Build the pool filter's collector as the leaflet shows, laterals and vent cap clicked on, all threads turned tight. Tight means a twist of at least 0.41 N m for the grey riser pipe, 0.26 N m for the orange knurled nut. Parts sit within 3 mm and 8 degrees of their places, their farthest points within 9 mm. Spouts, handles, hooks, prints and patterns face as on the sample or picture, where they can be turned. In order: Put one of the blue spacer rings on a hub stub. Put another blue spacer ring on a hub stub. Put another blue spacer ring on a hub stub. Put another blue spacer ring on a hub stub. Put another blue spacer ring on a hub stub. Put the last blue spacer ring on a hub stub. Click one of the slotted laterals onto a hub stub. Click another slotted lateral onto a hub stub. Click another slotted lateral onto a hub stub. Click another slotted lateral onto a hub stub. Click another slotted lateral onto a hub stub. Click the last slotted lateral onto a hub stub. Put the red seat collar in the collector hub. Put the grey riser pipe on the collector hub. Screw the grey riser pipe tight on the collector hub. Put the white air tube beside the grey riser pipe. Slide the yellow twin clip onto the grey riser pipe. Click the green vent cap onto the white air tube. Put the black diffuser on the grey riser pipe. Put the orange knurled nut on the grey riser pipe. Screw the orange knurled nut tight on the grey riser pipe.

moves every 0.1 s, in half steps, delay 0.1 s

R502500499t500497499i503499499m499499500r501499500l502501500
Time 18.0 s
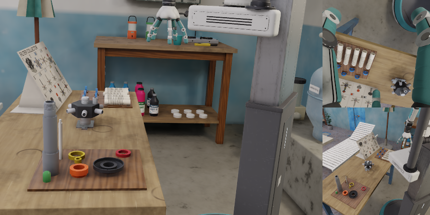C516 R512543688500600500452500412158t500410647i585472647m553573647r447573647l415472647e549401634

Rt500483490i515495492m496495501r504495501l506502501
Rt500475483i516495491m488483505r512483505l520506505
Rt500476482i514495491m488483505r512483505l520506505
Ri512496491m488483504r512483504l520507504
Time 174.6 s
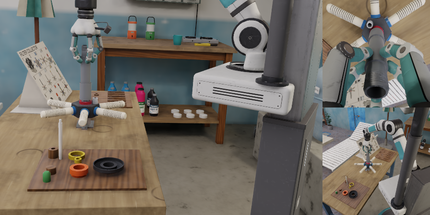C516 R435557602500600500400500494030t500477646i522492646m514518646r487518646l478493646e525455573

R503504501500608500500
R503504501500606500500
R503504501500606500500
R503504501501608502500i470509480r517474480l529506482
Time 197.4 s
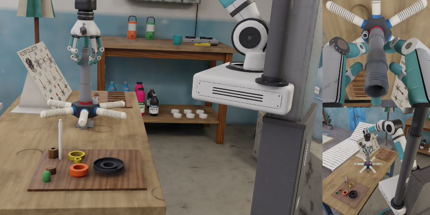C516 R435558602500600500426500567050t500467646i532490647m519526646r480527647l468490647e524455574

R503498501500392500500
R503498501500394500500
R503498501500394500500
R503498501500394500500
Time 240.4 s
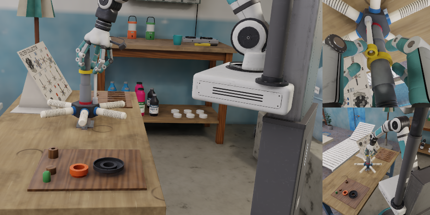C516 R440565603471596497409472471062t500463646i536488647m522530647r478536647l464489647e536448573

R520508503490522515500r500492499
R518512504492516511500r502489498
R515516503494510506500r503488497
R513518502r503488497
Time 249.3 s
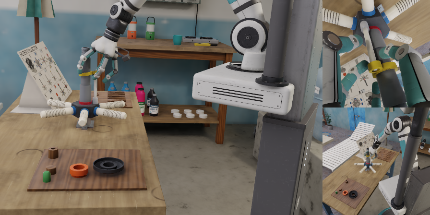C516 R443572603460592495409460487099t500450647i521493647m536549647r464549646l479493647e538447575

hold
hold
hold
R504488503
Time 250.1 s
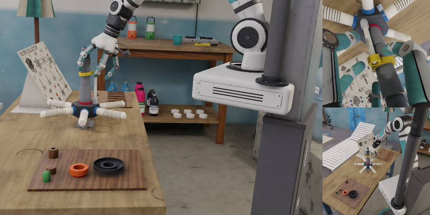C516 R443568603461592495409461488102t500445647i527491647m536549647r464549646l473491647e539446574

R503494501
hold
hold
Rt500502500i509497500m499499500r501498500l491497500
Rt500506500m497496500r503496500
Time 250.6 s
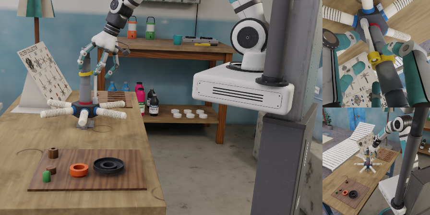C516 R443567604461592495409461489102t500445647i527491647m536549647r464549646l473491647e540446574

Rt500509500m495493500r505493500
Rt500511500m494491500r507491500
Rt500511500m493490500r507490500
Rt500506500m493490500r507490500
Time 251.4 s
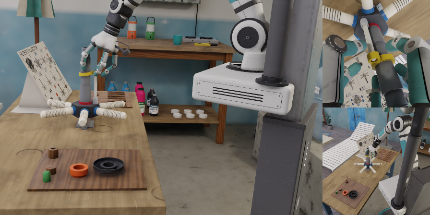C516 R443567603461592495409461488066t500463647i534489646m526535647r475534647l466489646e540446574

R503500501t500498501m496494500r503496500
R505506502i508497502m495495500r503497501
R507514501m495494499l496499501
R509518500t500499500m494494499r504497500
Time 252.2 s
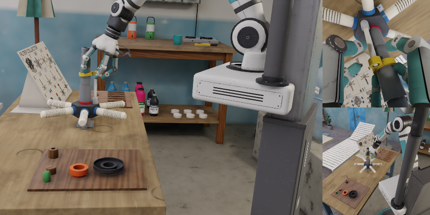C516 R443570604460592495409460488064t500462647i535488646m525533647r476533647l464489647e539446574

R507528501m491492498r506494498
hold
Rm490492497r506493498
Rm490491497r507493498
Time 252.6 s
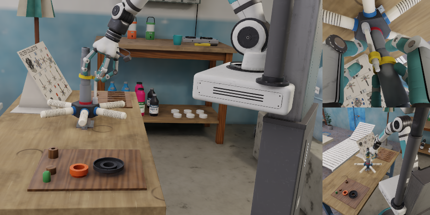C516 R444572604459591495409459488063t500462647i535488646m525532647r476532647l464489647e538447575

hold
R506516499m489491497r507492497
R506526499r508492497
R507536501m488491497
R507542501m488491497
R505544502500500496500r508493498
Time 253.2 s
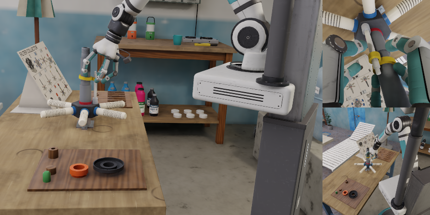C516 R444574604459591495410459488061t500462647i535488646m524531646r477531646l464489647e537447575

R504544500m488491497
R504544500
R507544501m487492497r508495499
R507542501r508496500
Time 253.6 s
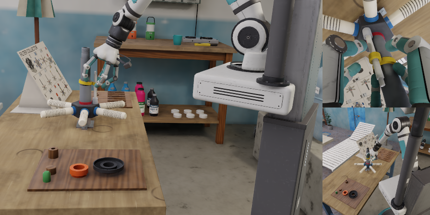C516 R444578604458591495410458488059t500462647i535488646m524530646r477529645l464489647e534449577

Rm487492498
R506532499
R504520500m486491498
R502504499m486490497
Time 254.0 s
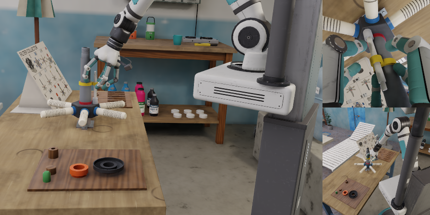C516 R444579604457590495411457488061t500462647i535488646m524532646r478530646l464489647e534449577

R500492500m486490497r508495500
R503484501
R504486503r509498499
Rr509499498
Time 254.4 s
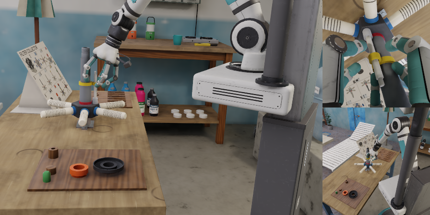C516 R444577603460592495409460488058t500462647i535488646m523529648r477527648l464489647e535449576

Rr509500497
Rm486494495r509501497
Ri501500501m500502499r501503499
Rt500492502i512496503m504508501r497509501l489496503
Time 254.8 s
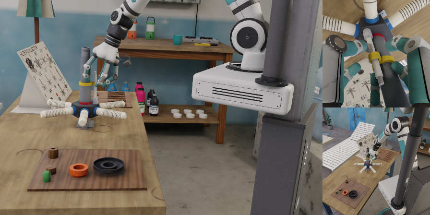C516 R444577603462592495409461488058t500462647i535488646m523529648r477528648l464489647e535449576

Rt500476505i536489503m514521503r487522504l468489503
Rt500460503i561480492m523534501r477535502l442481494
Rt500461499i563480481m524535498r475535498l437480483
Rt500470495m518526495r482526495l453485480
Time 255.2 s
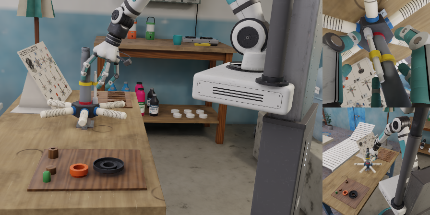C516 R444576604461592495409461488102t500440652i567478650m535547651r465547652l436479651e536448576

Ri521493486
Ri509497493
Rl496499496
hold
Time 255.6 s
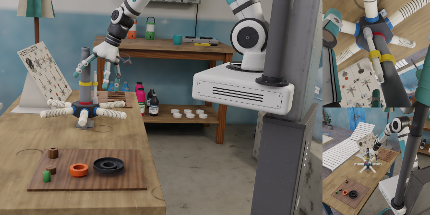C516 R444576604461592495409461488158t500411647i610464631m552572647r448572647l390464632e536448576

R503496501t500506500m499498500r501499500
R507480501t500510500m497495500r503496500
R512458501t500512500m495493500r505493500
R517438502t500510500m494492500r506492500
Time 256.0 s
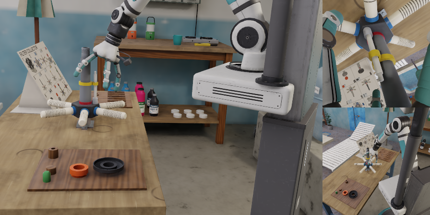C516 R445575604461592495409461488157t500416647i613463629m551570647r449571647l391465632e537448575

R518424504500498500500t500507500m494492500r506492500
R514406504501494497500t500505500m494492500r506491500
R508396498503492494500t500504500m493491500r506491500
R505394479507488492500t500505500m493491500r506491500
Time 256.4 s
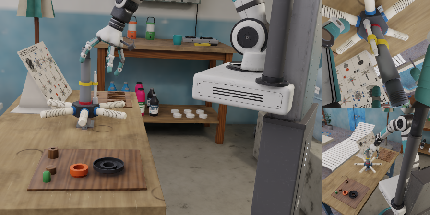C516 R448559604462592495409461486133t500426647i612463629m544560647r456561647l391465633e547442571

R505408454508482489500t500506500m493491500r506491500
R507456425508482489500t500507500m493491500r506491500
R508510402506484490500t500507500m493491500r507491500
R510544392504486491500t500507500m493490500r507491500
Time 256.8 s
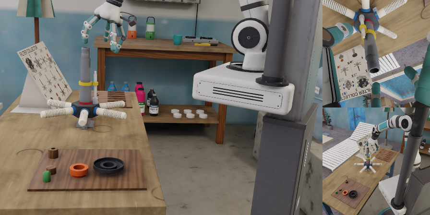C516 R449541595469595496409469474111t500433647i612463629m536550647r463550647l391465633e555439565

R509554395503486494500t500508500m493490500r507491500
R510556397503486494500t500508500m493490500r507491500
R512556396503486494500t500508500m493490500r507490500
R512554396502488492500t500509500m493490500r507490500
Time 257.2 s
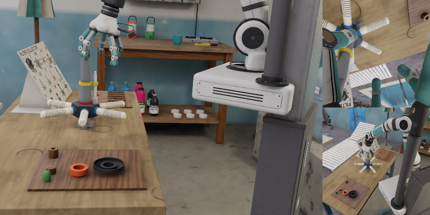C516 R450553571475597497410476464087t500443647i612463629m528539647r471540647l391465633e552439560

R508554398502488492500t500510500m493490500r507490500
R506556397502486492500t500511500m493490500r507490500
R500556395502486495500t500511500m495494500r507490500
R492554397502488495500t500511499m497495499r504495499
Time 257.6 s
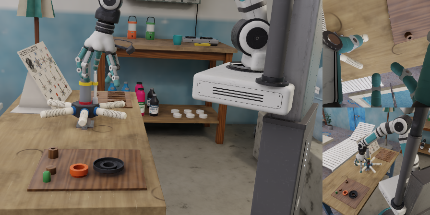C516 R452567546482598498413483453057t500456647i612463629m519526647r480527647l391465633e542443553

R486554398501488493500t500511499m497496499r503496499
R480556400501486493500t500511500m498497500
R474556401501486493500t500502499m498498499r502497499
R472554402501486493500t500512495i496501503m492489495r508489495l499499499
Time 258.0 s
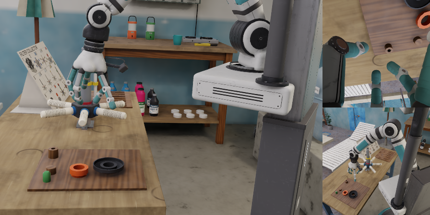C516 R449578526487599498417488446042t500468646i612463629m516522646r484522646l391465633e532449545

R472554402501486493500t500502500i500500499m500500501r500499500l497499497
R472554402502488495500i501500499m501502501r499502501
R470554403502488495500t500499503i503499498
R471552404501486493500t500507497i500500501m496495497r504495498l498499498
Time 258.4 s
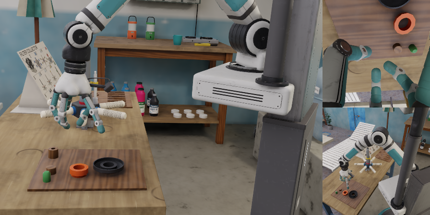C516 R442590504493600499422494438033t500473646i611464630m514519646r486519645l390465632e519461533

R471550409499488494500t500501500i500500501m501501500r499501500l497499497
R476542422500490496500l496499496
R482534437500492496500t500497502r497504502
R488522457499494498500i501499498
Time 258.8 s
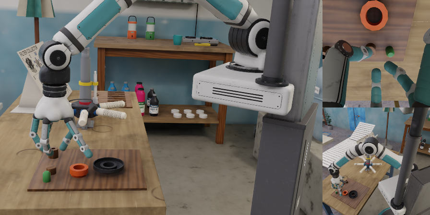C516 R435602483499600500428499430034t500474646i611464631m514520646r485520646l390465632e509481520

R494514472499496498500i502499498
R498504488i503499497
R501500497
Ri502500498
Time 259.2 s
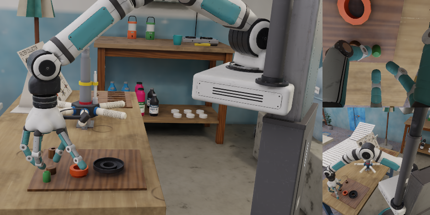C516 R434606477501600500430501429037t500474647i611464631m515521646r484522647l390465632e508485518

hold
R503500501
R503510501
R503522501i503499497
R500530500
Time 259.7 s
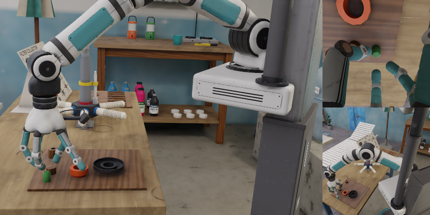C516 R433607477500600500430500429037t500474647i611464631m515521646r484522647l390465632e507486518

R500532500499500503500
R503528501
R504522503
R503510501
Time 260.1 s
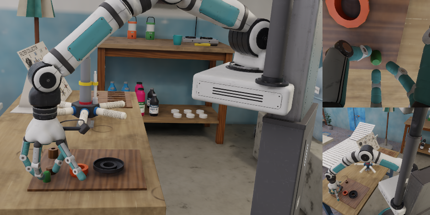C516 R433614477500600500430499429037t500474647i612464630m515521646r484522647l390465632e506490517

hold
hold
hold
Rt500503500i501499499m499498501r503497500l497499497
Rt500507500m497495501r505494500
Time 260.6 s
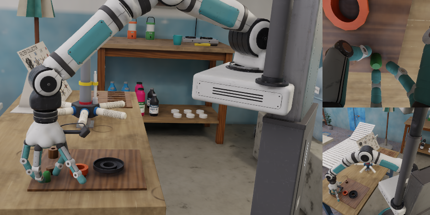C516 R433615477499600500430499429037t500474647i612464630m515521646r484522647l390465632e506491517

Rt500510500m495492500r506491499
Rt500510500i501500499m493491499r503495499
Rt500505500m496495500r503495500
Rm498498500r502498500
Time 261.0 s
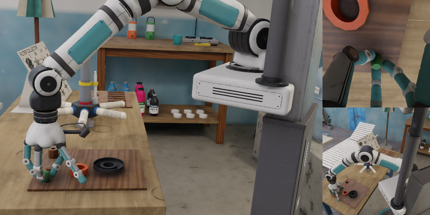C516 R433615477499600500430499429019t500484647i612463630m510514647r489515647l390465632e506491517

Rt500504498i500500499m498497498r503496498l498499498
Rt500508495i498501502m496494495r505494495l501500501
Ri494502505m496495496r504495496l504501504
Ri494502505l506502505
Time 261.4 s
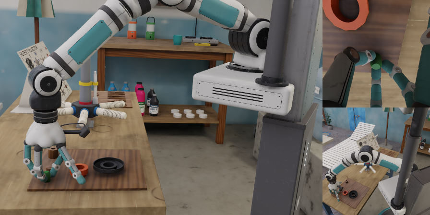C516 R433615477499600500430499429016t500485646i609465633m510513646r490513646l391465633e506491517

R503486501t500506496i493502505l507502505
R502468504i494502505l506502504
R507452521500494500500t500506497i494502504l505502504
R518446554500486500500i494502504r503495497l507502504
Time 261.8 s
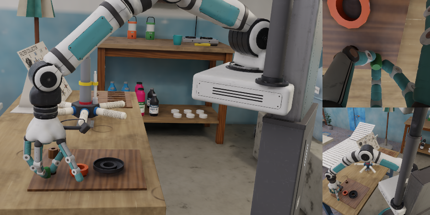C516 R433611478499600500430499428016t500485646i602467639m510513646r490513646l399467639e506489517

R527444583498482501500
R531446599498480501500i496501502m497496497l503501501
R533446603498478501500t500507496m497495497l504501502
R533448603498476501500i497501501l505501502
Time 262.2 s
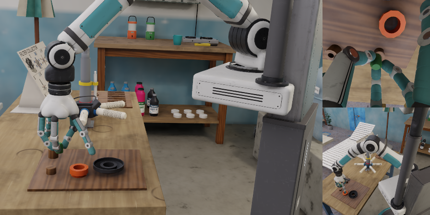C516 R439600496499600498441498419016t500485646i596469642m510513646r490513646l405469642e511474527

R534448604498476501500t500508496i497501502m496495497r504494497l506502503
R534448604498476501500t500509495i496501502m495494496r505493496
R532448605498476501500i496501502
R531448604500476500500i498501501m495493496
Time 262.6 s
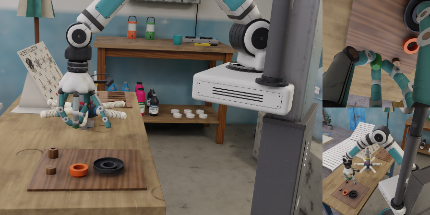C516 R446589518498600496457495410016t500485646i592470644m510513646r490513646l410471645e519459540

R527448604501478502500i498501500
R520446605499478503500
R512446607498476501500
R504448609498476501500
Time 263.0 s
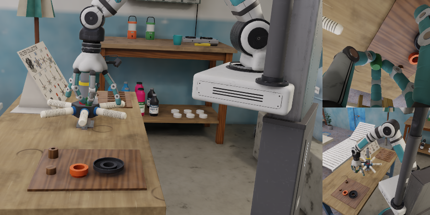C516 R450578541497600494473493404016t500485646i589471645m510513646r490513646l410471645e529450551

R499448607499476503500
R495448608499476503500
R493448609501476502500
R491448609501476502500
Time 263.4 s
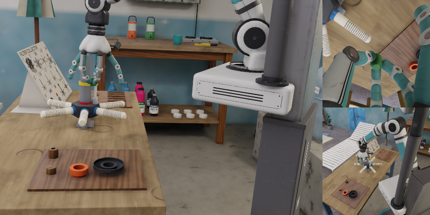C516 R449567565497600492491491401016t500485646i589471645m510513646r490513646l410471645e535446560

R492448607499476503500
R492448607499478503500
R492452607500478504500
R493456604500476504500t500507497i500500501m496495497r504494496
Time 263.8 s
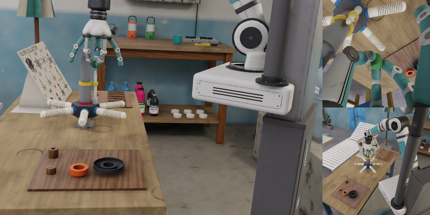C516 R447556588496599490509491401016t500485646i589471645m510513646r490513646l411471645e536446568

R494478585499478503500t500508496m496494496r505493495
R496514555499482503500t500509495m495494496
R497536524499488503500
R498536508t500506497m497497498r503495498
